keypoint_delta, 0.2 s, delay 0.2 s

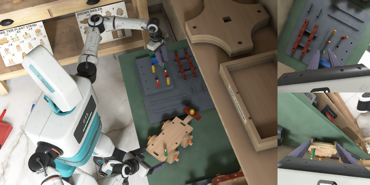R -115 1526 688, 49 70 53, -74 0 67, 110. L -41 1477 1251, 13 98 -12, -67 0 -74, 35. Base. Camera 1587, -10 81 57, 99 12 0

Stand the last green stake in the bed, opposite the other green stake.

R500500500492499506507499493 L501515498500500502500500501 B500500500
